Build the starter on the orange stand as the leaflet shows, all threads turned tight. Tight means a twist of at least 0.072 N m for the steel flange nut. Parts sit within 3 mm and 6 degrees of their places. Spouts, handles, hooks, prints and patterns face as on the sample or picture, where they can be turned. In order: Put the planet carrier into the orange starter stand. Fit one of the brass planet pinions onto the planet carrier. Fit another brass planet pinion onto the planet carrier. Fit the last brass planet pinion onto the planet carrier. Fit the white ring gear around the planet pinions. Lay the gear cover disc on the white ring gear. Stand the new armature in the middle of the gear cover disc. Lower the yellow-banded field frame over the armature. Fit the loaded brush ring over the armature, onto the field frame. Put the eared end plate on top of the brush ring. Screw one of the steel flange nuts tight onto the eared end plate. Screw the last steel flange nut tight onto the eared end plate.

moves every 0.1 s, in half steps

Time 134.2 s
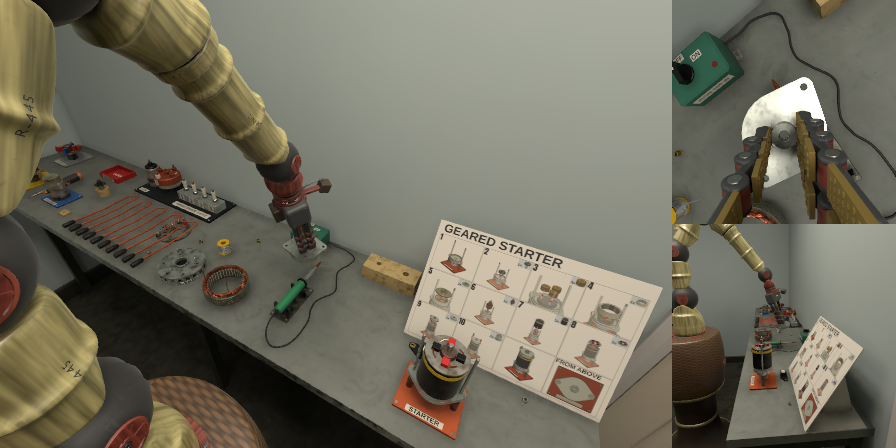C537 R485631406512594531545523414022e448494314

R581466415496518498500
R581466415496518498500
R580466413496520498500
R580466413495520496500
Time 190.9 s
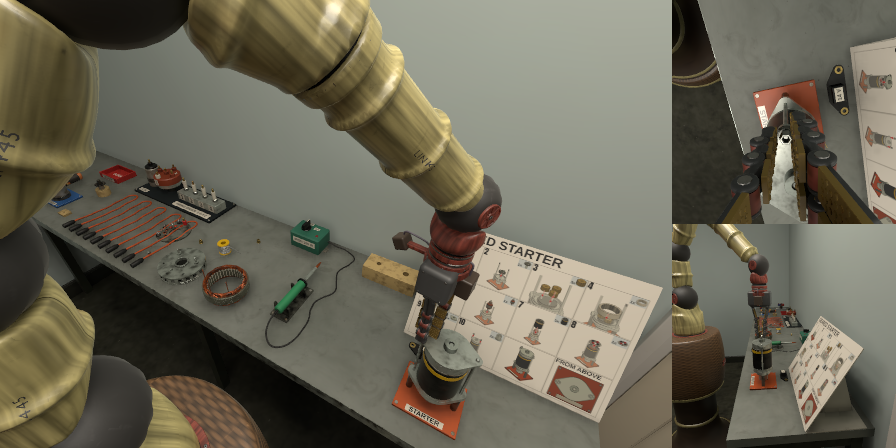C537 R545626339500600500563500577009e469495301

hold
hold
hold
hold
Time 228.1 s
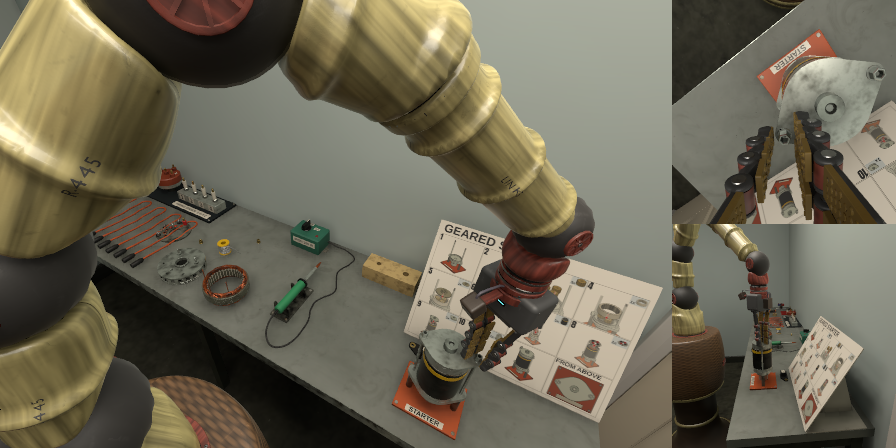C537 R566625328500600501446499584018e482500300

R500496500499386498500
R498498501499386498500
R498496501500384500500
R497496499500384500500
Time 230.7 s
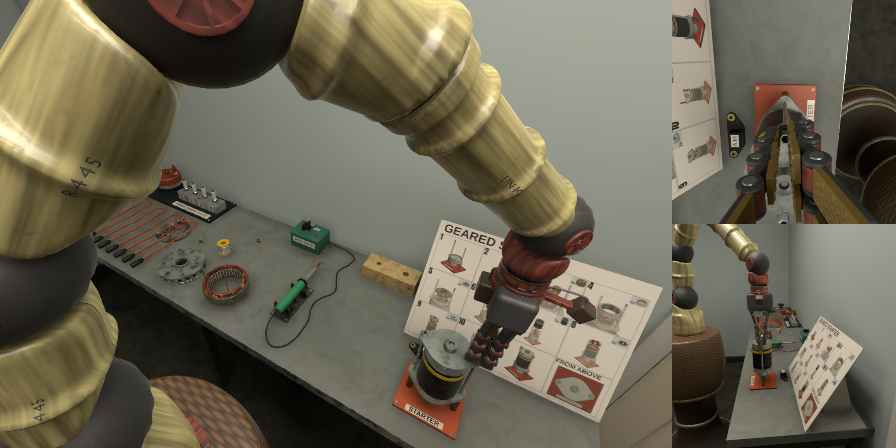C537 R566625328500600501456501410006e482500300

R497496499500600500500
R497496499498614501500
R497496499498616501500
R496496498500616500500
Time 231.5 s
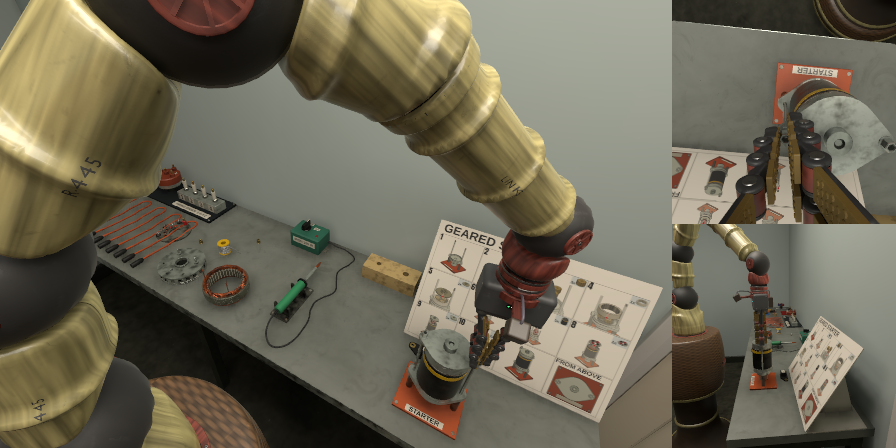C537 R566625328500600500411500546006e482500300

R496496498500616500500
R494496499500616500500
R496496500500616500500
R496496500500616500500
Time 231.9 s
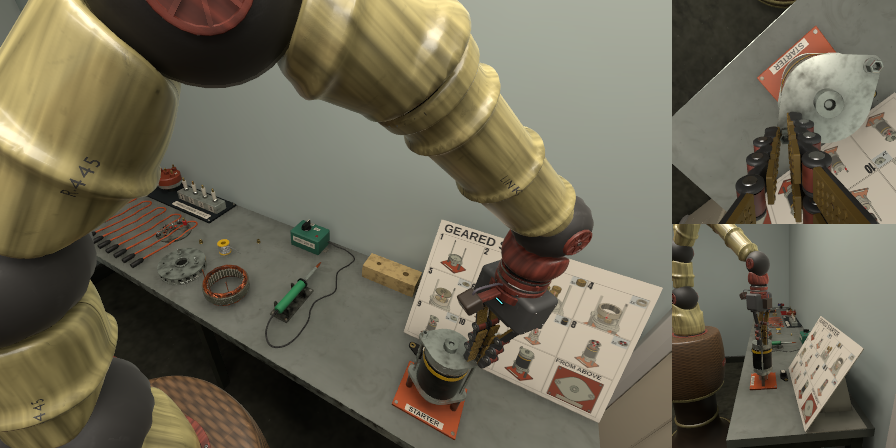C537 R566625327500600500462500592006e482500300

R496496500500616500500
R496496500500616500500
R496496500500616500500
R496496500500614500500
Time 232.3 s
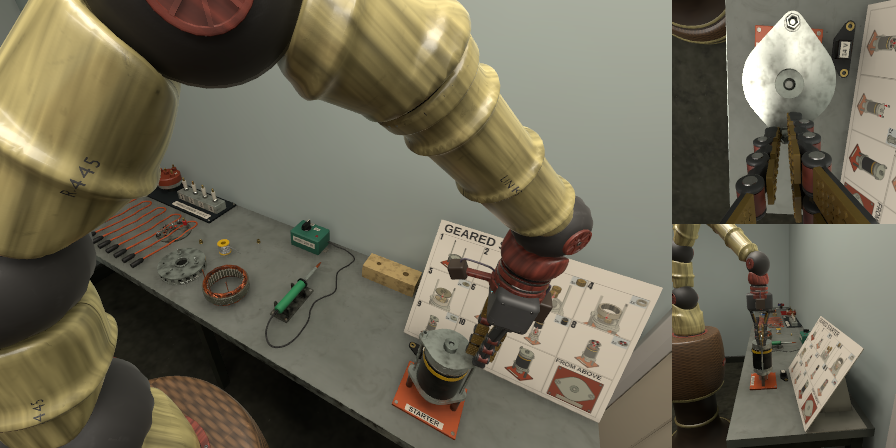C537 R566626327500600500550500587006e482500300

R496496500500614500500
R496496500502616499500
R497496502500616500500
R497496502500616500500
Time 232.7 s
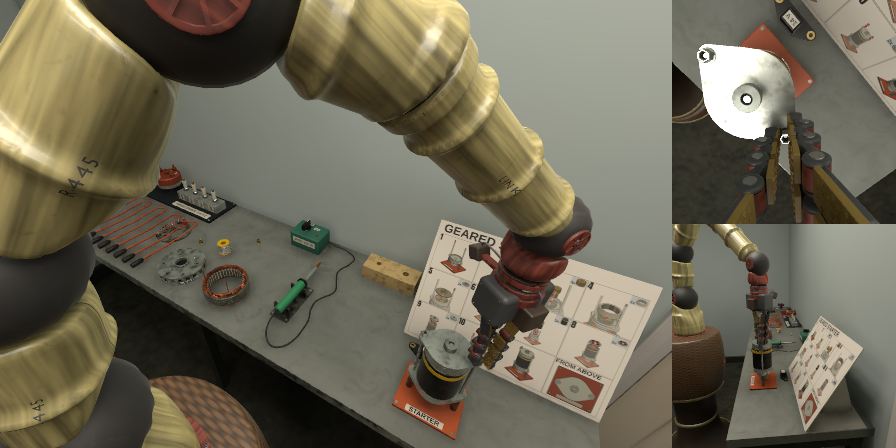C537 R566626328500600500597500525006e482500300

R497496502500616500500
R498496501500616500500
R498496501500616500500
R498496501500616500500
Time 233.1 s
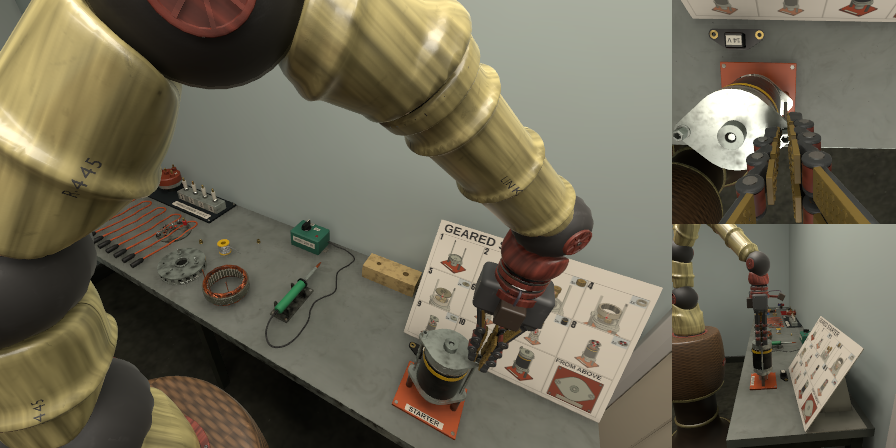C537 R566626328499600500590501456006e482500300

R498496501499590498512
R497496499500548500500
hold
R497496499
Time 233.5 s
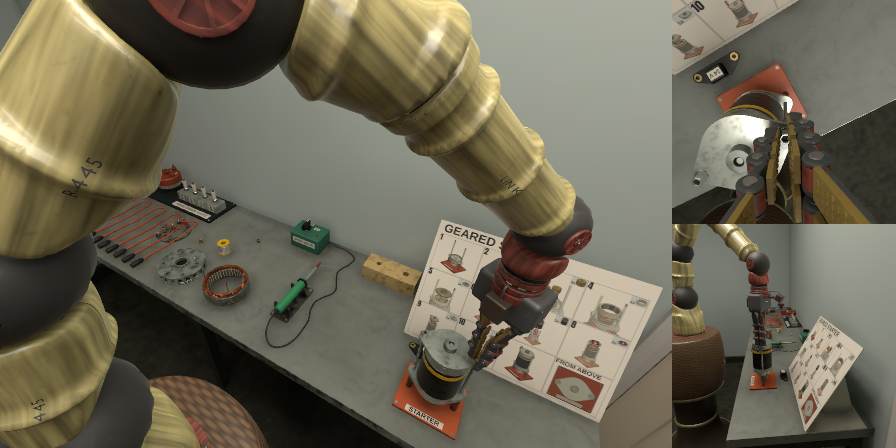C537 R566626328499600501556501417006e482500300

hold
hold
hold
hold
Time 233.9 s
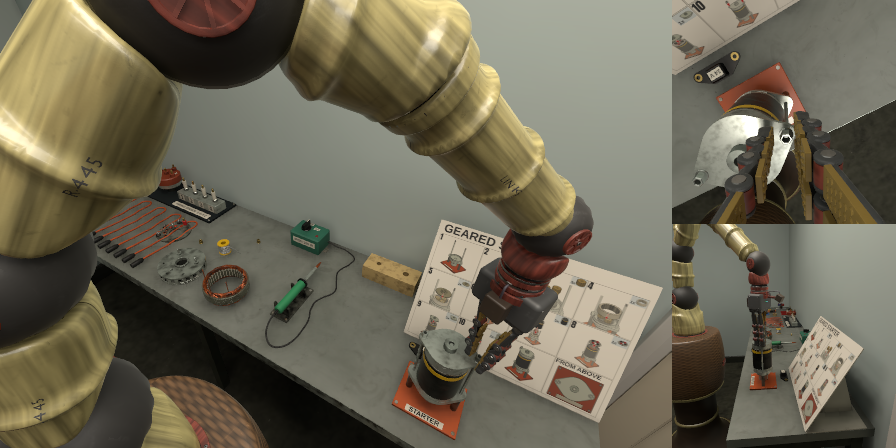C537 R566626328499600501556501417018e482500300

R497496499499476498500
R497496499501434497500
R496496498502400499500
R496496498500386500500
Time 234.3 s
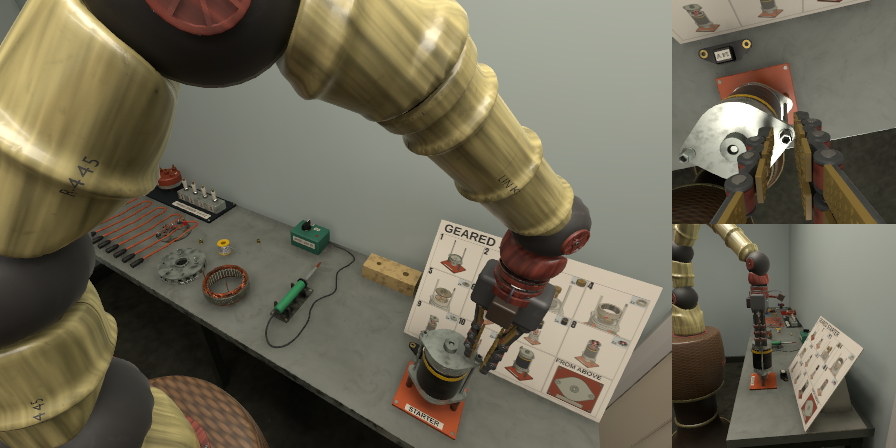C537 R566626328500600501583500445018e482500300

R496498498500384500500
R497498499500384500500
R496496498500384500500
R498496497500384500500
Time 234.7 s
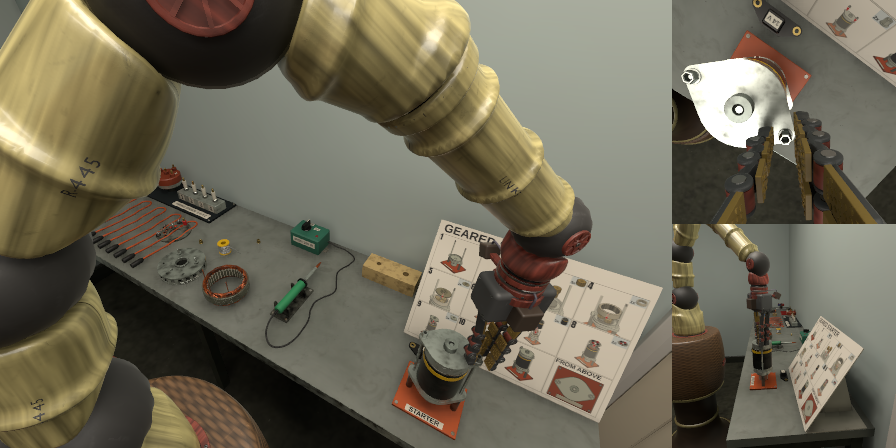C537 R566626328500600500598500522018e482500300

R496496498500384500500
R499496498500386500500
R497496499502386499500
R499496498502384499500
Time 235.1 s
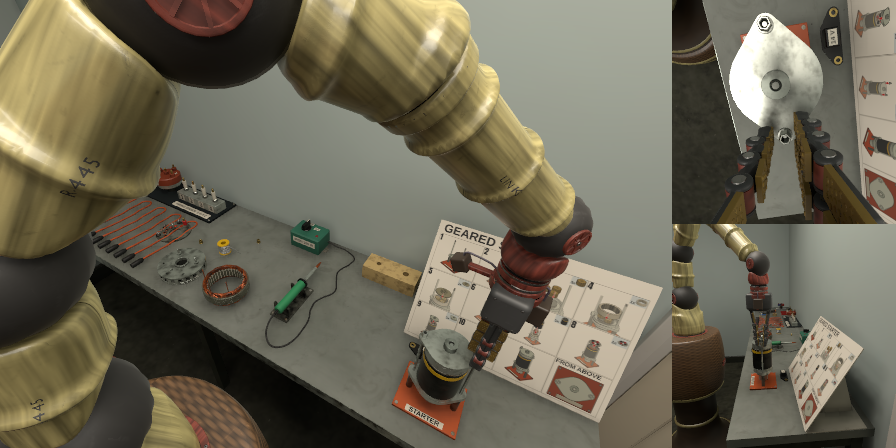C537 R566626328500600500552500585018e482500300

R499496498500384500500
R499496498500384500500
R498498501500384500500
R497498499500384500500
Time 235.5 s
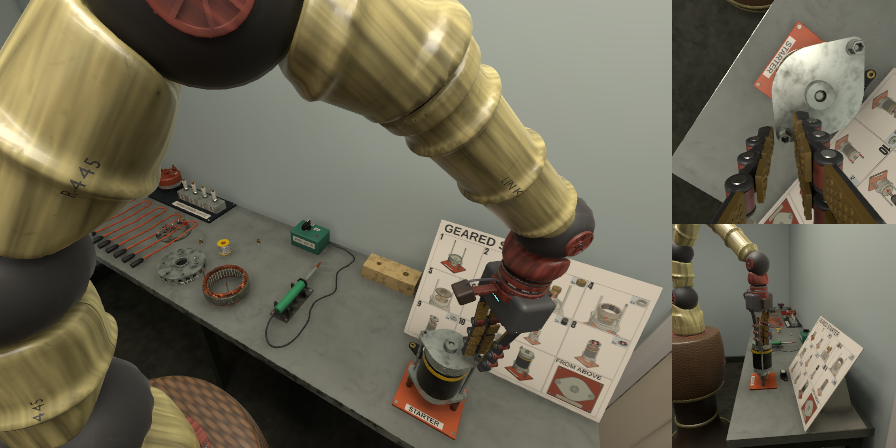C537 R566626327500600501474499597018e482500300

R497496499499386498500
R497496499502386499500
R498496501502384499500
R500496500500384500500
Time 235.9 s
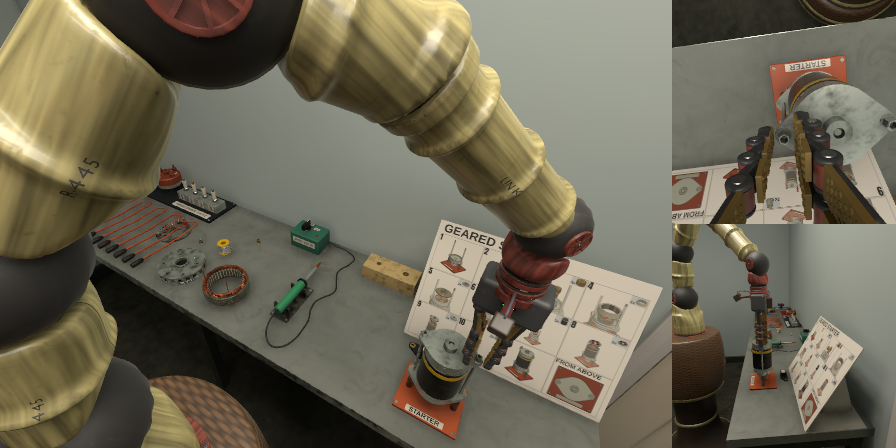C537 R566626328500600501418499557018e482500300

R498496501499384498500
R498496501500386500500
R496496500500384500500
R497496499500384500500
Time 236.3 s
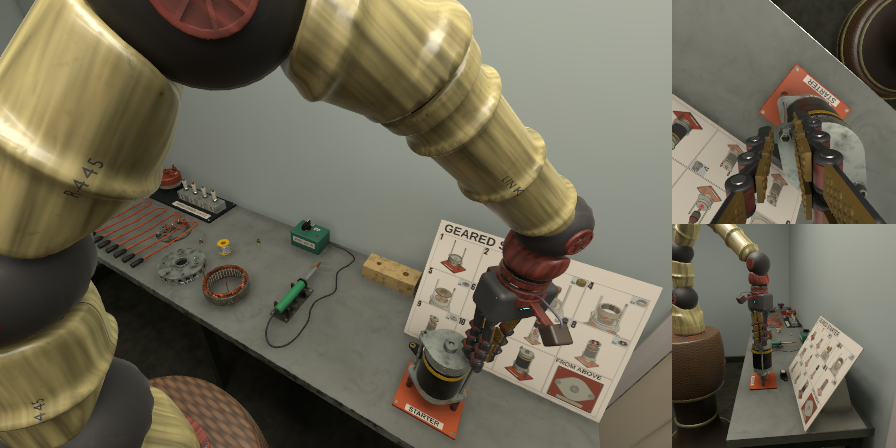C537 R566626328500600500402500480018e482500300

R496498500502384499500
R496498500502386499500
R497496499500410500500
R497496499499452498500
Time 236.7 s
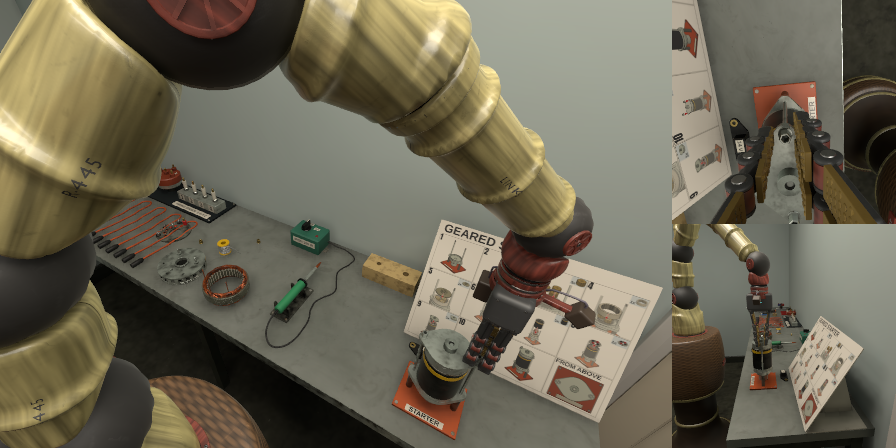C537 R566626328500600501451500413018e482500300

hold
R496496500500498500500
R497494499
hold
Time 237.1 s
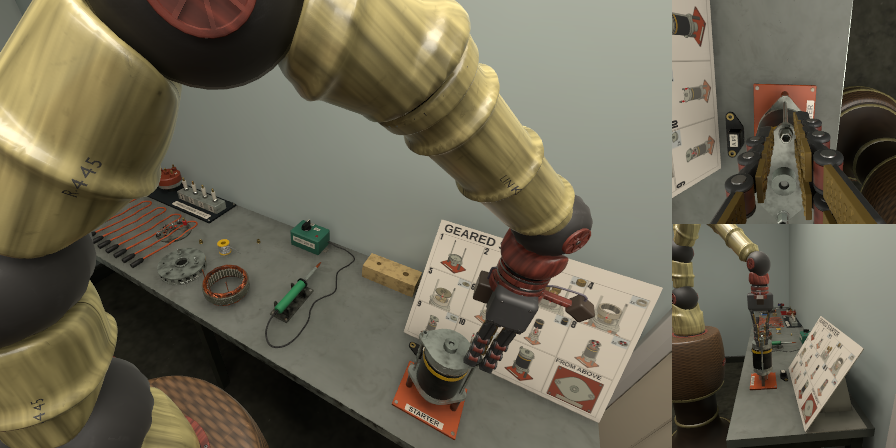C537 R566625328500600500457500410018e482500300

hold
hold
R497498499502500499481
hold
hold
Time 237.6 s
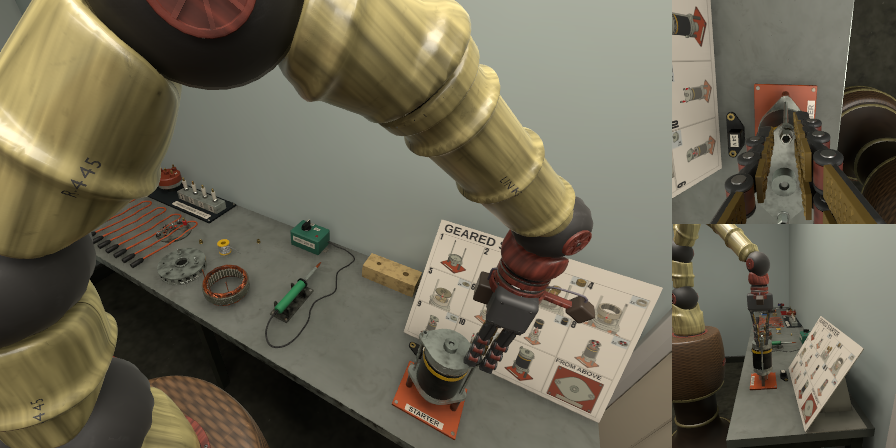C537 R566626328500600501457501410018e482500300

hold
hold
hold
hold
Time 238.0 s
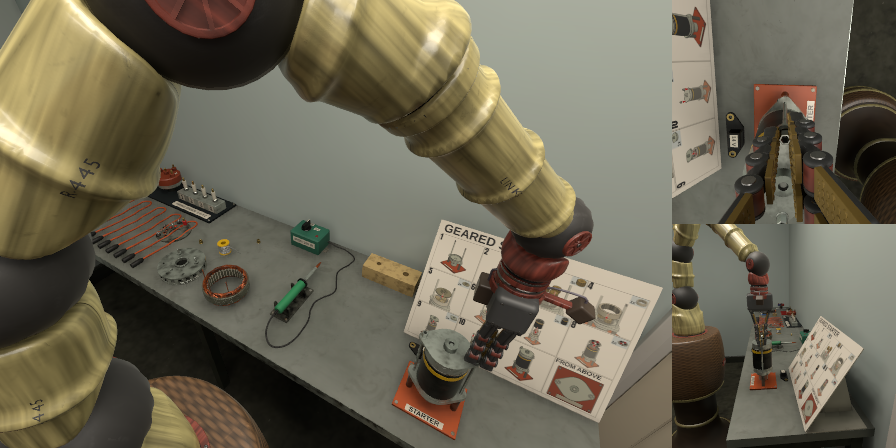C537 R566626328500600501457501410007e482500300

hold
hold
hold
R497494499500524500500
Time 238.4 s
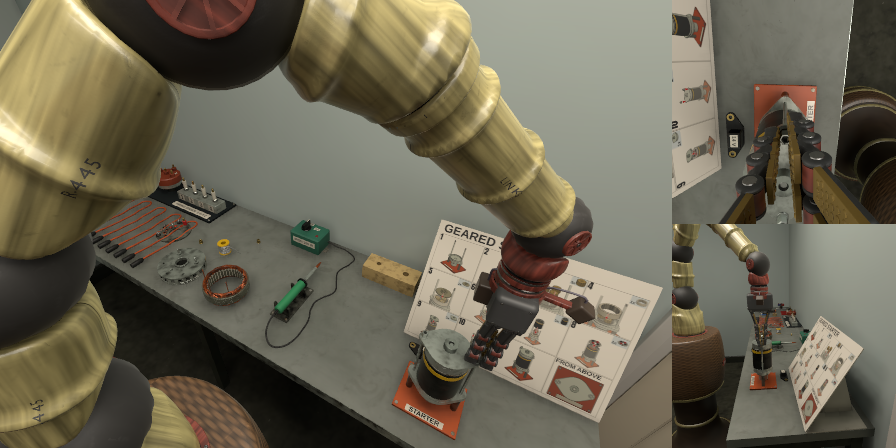C537 R566626328500600501457501410006e482500300

R497494499500568500500
R497494499500602500500
R499494498500614500500
R497494499500614500500
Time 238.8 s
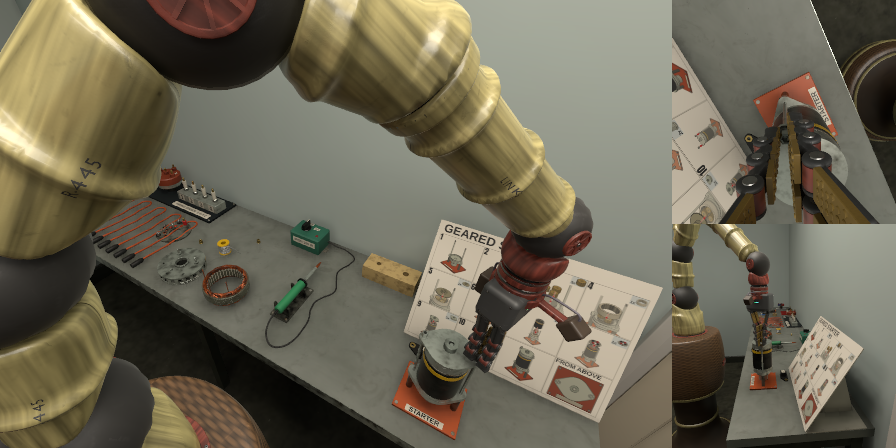C537 R566626328500600501414501450006e482500300

R496494498500614500500
R496494498500616500500
R496494498500616500500
R496494498500616500500
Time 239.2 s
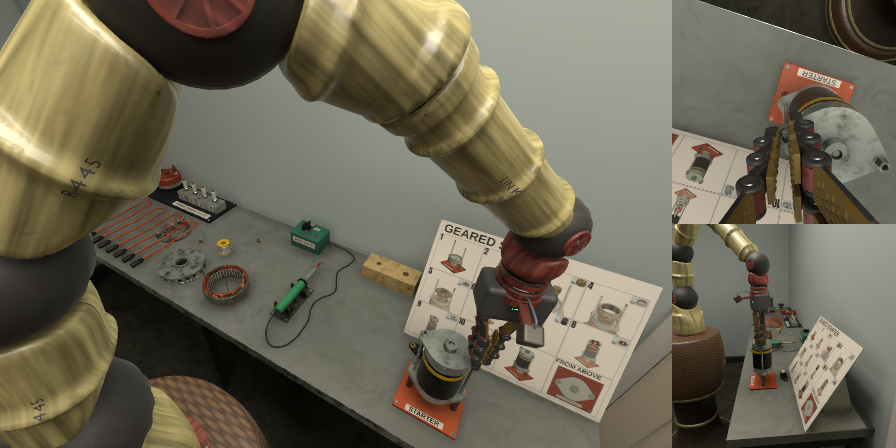C537 R566626328500600500402500517006e482500300

R496494498500616500500
R496494498501616502500
R494494499501616502500
R496494500500616500500
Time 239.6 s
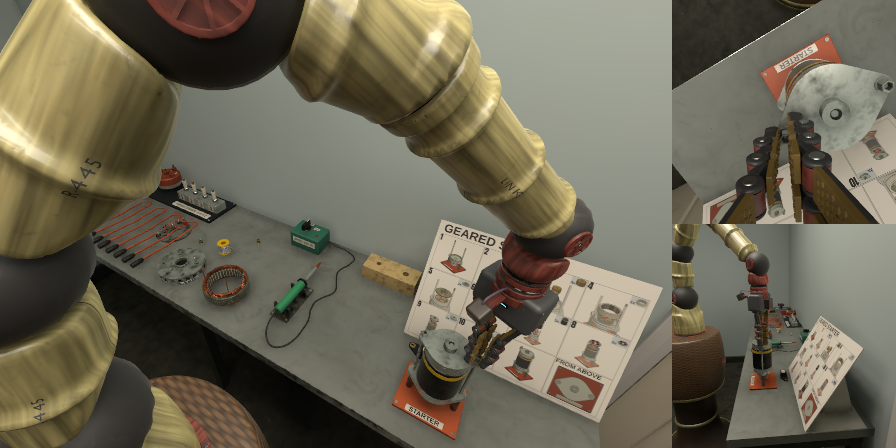C537 R566626327500600501453499588006e482500300

R496494500500616500500
R496494500500614500500
R496494500500614500500
R496494500500616500500
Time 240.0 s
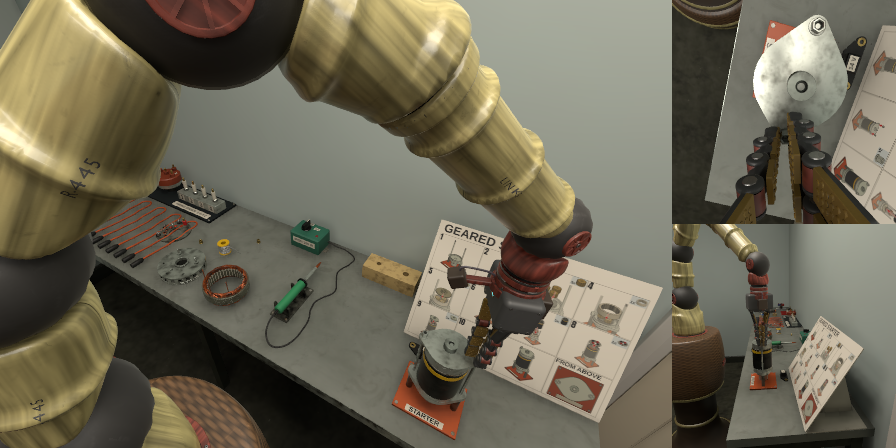C537 R566626327500600500531500595006e482500300

R496494500500616500500
R496494500500616500500
R496494500500616500500
R497494502500616500500
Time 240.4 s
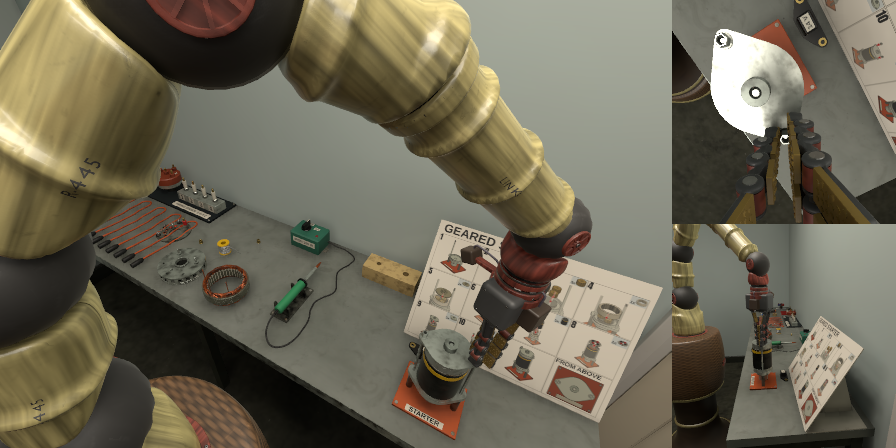C537 R566626328500600500590500543006e482500300

R497494502500616500500
R497494502500614500500
R498494501500614500500
R498494501500616500500
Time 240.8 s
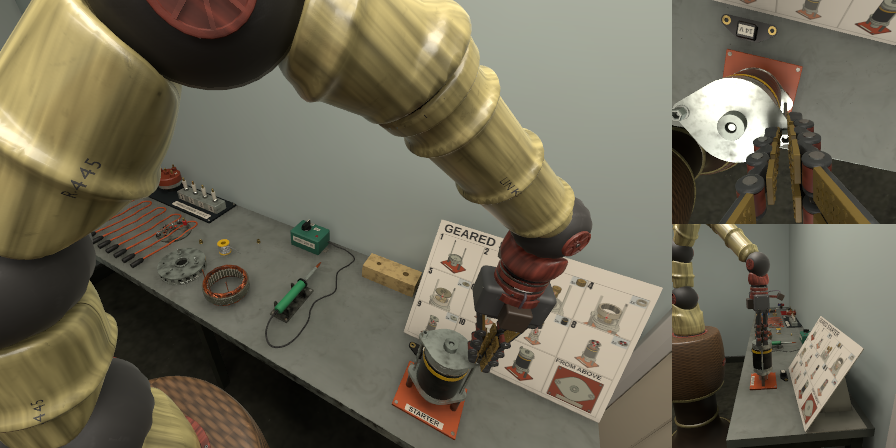C537 R566626328500600501594501466006e482500300

R498494501500616500500
R498494501500592500512
R497494499500548500500
hold
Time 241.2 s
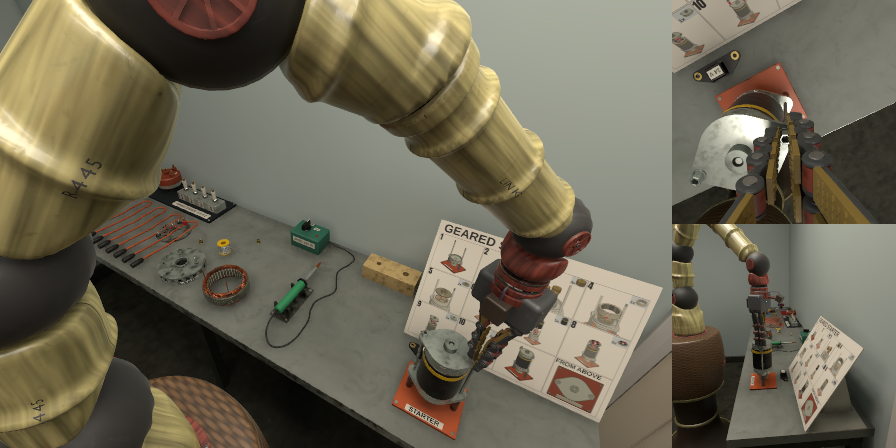C537 R566626328500600501557501418006e482500300

hold
R497498499500500500500
hold
R497498499500476500500
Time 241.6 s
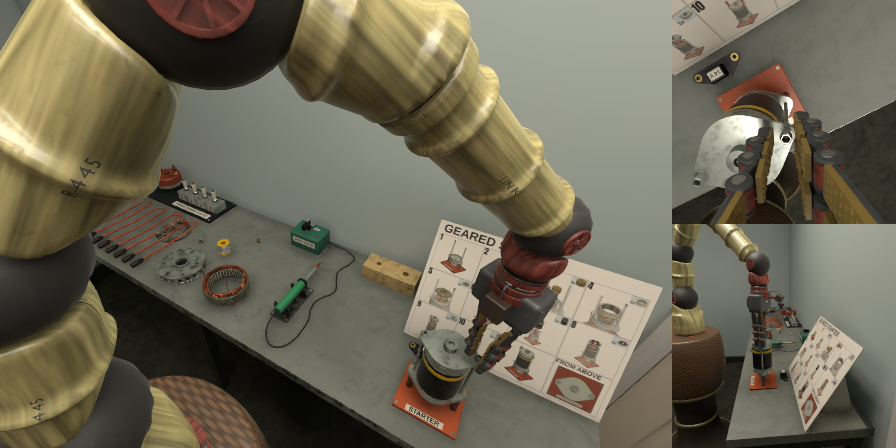C537 R566626328500600501556501417018e482500300

R496496498500434500500
R496496498500400500500
R496496498502386499500
R497496499502384499500
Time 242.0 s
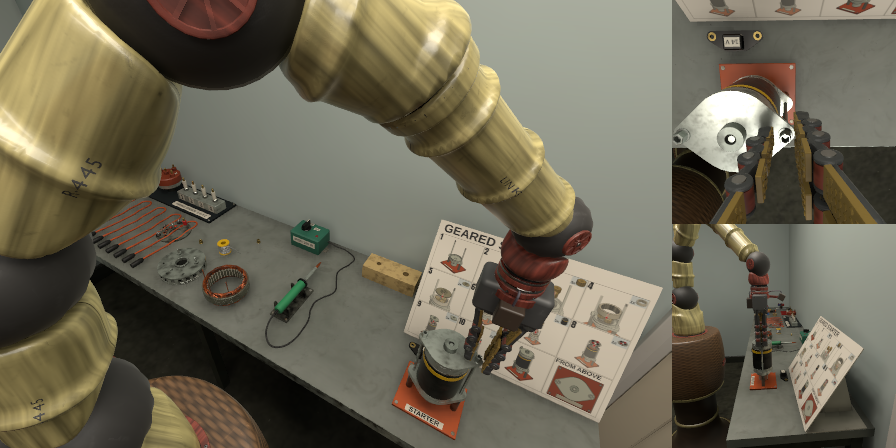C537 R566626328499600501593501462018e482500300

R496496498500384500500
R496496498499384498500
R496498498500384500500
R497496499500384500500
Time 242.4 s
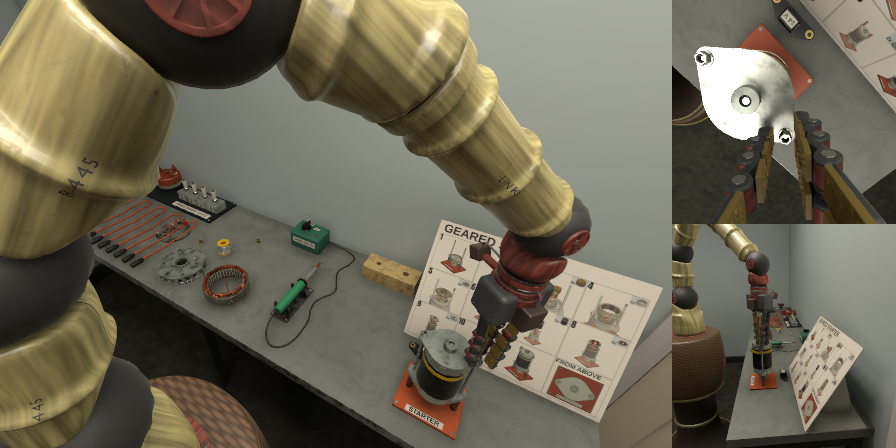C537 R566626328500600500591500541018e482500300

R499496498500386500500
R499496498502386499500
R498496497502384499500
R499496498500384500500
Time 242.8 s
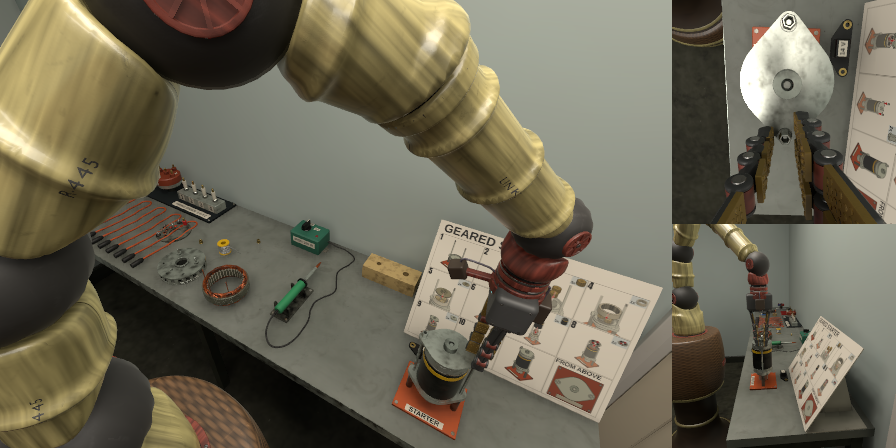C537 R566626327500600501534499594018e482500300

R497496499500384500500
R498498501500384500500
R497498499500384500500
R499496498500386500500
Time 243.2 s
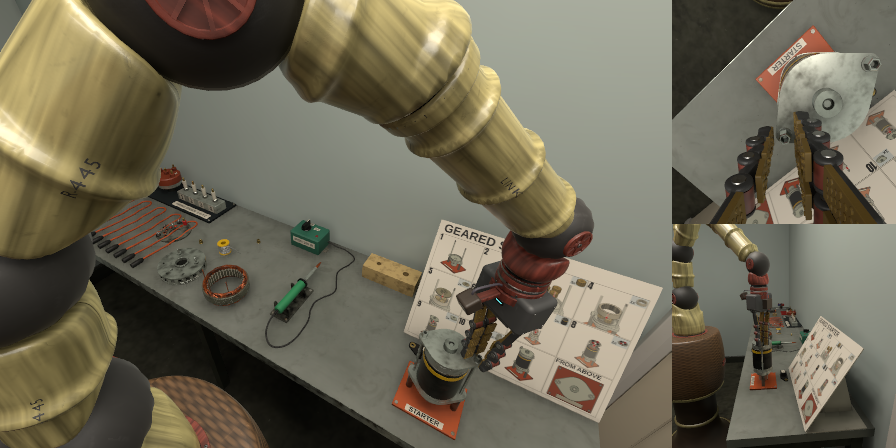C537 R566626327500600500455499589018e482500300

R497496499500386500500
R498496501502384499500
R498496501502384499500
R498496501501384497500
